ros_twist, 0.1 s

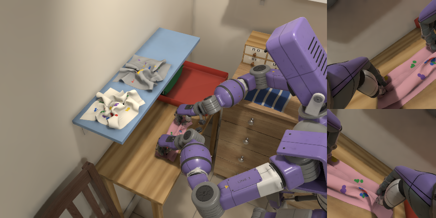R 616 4 27, 18 2 -98, 98 8 18, 5, tips 15 38 124, 21 58 125, 4 58 125, -12 58 122. L 597 180 28, 17 1 -99, -98 -8 -17, 0, tips 12 -41 124, 21 -52 125, 4 -55 126, -13 -53 122. Base. Camera 145 840 1168, 38 -56 -73, -85 -53 -4

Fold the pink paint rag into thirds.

right_twist: {linear: {x: 0.021, y: 0.002, z: 0.003}, angular: {x: -0.01, y: 0.08, z: 0.00}}
right_gripper: {position: 0.014}
right_thumb: {thumb_x: 0.000, thumb_y: 0.000, thumb_z: 0.000}
right_index: {index_x: -0.001, index_y: 0.019, index_z: -0.001}
right_middle: {middle_x: 0.000, middle_y: 0.014, middle_z: 0.002}
right_ring: {ring_x: 0.000, ring_y: 0.017, ring_z: 0.000}
left_twist: {linear: {x: 0.021, y: -0.001, z: 0.000}, angular: {x: 0.00, y: 0.08, z: 0.00}}
left_gripper: {position: 0.009}
left_thumb: {thumb_x: 0.008, thumb_y: 0.023, thumb_z: -0.002}
left_index: {index_x: -0.001, index_y: -0.020, index_z: -0.005}
left_middle: {middle_x: -0.001, middle_y: -0.015, middle_z: -0.002}
left_ring: {ring_x: 0.000, ring_y: -0.015, ring_z: 0.000}
cmd_vel: {linear: {x: 0.000, y: 0.000}, angular: {z: 0.00}}
